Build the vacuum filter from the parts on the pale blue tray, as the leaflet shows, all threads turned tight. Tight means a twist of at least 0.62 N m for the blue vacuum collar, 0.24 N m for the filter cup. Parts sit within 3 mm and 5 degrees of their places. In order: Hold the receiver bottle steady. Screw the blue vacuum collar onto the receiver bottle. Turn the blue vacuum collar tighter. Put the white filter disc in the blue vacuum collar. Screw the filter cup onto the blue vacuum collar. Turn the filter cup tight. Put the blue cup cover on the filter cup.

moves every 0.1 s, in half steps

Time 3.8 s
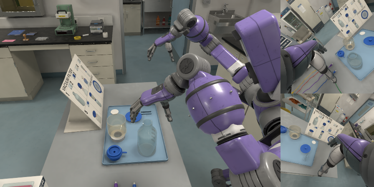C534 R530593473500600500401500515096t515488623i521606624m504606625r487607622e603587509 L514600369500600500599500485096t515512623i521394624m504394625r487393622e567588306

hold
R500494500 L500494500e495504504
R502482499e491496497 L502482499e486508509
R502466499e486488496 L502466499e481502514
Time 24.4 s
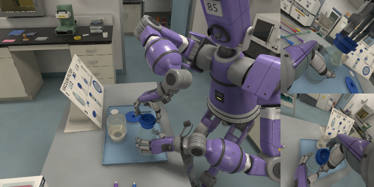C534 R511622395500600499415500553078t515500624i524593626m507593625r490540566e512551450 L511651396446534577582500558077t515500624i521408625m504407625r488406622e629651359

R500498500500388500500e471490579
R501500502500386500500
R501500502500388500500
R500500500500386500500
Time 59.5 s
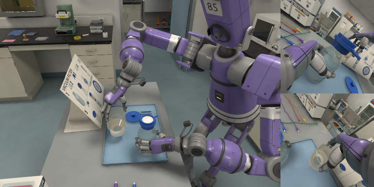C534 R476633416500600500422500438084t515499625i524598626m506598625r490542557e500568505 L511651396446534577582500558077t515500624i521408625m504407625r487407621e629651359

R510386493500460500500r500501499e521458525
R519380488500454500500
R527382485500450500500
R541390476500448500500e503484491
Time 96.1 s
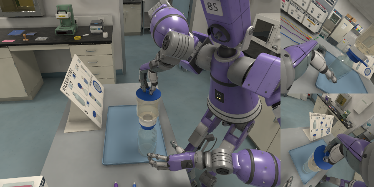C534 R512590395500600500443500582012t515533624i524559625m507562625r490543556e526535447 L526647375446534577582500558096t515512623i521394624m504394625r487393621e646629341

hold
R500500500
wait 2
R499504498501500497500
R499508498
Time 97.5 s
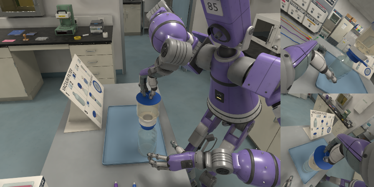C534 R512594394501600500443500582012t515533624i524559625m507562625r490543556e525537446 L526647375446534577582500558096t515512623i521394624m504394625r487393621e646629341

Rm499493497
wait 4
Rt501509497i499495498m500495498
Rt500503499i500498499m500498499
Rt500499500i500501500m500501500
Rt500499500i500502500
Rt500498500i500502500m500502500
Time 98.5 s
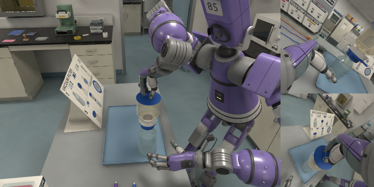C534 R512594394501600501443500582014t515532624i524560625m506563625r490543556e525537446 L526647375446534577582500558096t515512623i521394624m504394625r487393621e646629341

Rt500498500i500502500m500502500
Rt500494500i500506500m500506500r500499502
Rt500493500i500506500r500499505
Ri500505501r500499505
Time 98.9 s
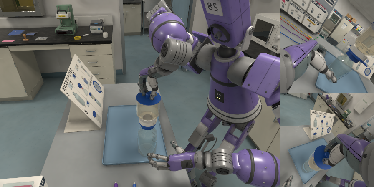C534 R512594394501600501443500582027t515526624i524567625m506569625r490542559e525537446 L526647375446534577582500558096t515512623i521394624m504394625r487393621e646629341

Ri500503501r500499505
R500498500t500497501i500504501m501503500r500499505
R500482500t500497501i500506500r500499505
R498464501i500504500
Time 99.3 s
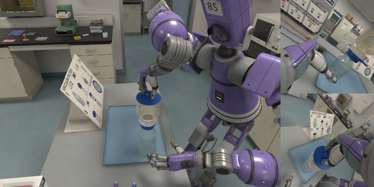C534 R512592394501600501443500582035t515522625i524572626m507571625r490540565e525537446 L526647375446534577582500558096t515512623i521394624m504394625r487393621e646629341

R497454505t500493500i500507500m500507500
R494456514t500489500i500511500m500512500e515476514
R480460542t500489500i500511500m500511500e503472541
R467466567m500507500e489474564
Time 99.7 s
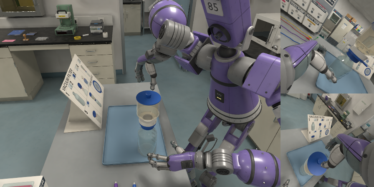C534 R510583398501600501443500582054t514513625i524582626m507582625r490540566e527532451 L526647374446534577582500558096t515512623i521394624m504394625r487393621e646629341

R460476578e481480573
R461482575
R469486560
R475490548
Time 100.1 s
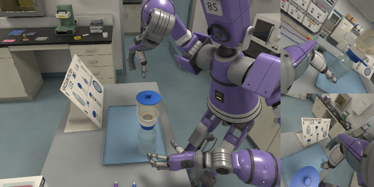C534 R501579415501600500443501582059t514510625i524584626m507584625r490540566e522529466 L526647375446534577582500558096t515512623i521394624m504394625r487393621e646629341

R484492535
R489494525
R495496512
R499498503502500499500e506494500
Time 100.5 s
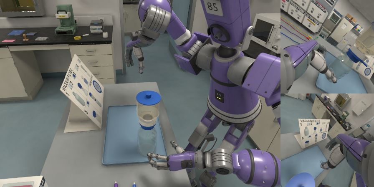C534 R499578419501600501443500582059t514510625i524584626m507584625r490540566e521529472 L526647375446534577582500558096t515512623i521394624m504394625r487393621e646629341

hold
hold
hold
hold
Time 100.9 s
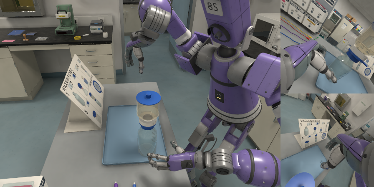C534 R499578419502600501443500582059t514510625i524584626m507584625r490540566e522528471 L526647375446534577582500558096t515512623i521394624m504394625r487393621e646629341

hold
hold
hold
hold
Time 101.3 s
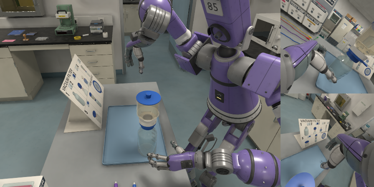C534 R499578419502600501443500582059t514510625i524584626m507584625r490540566e522528471 L526647375446534577582500558096t515512623i521394624m504394625r487393621e646629341

done
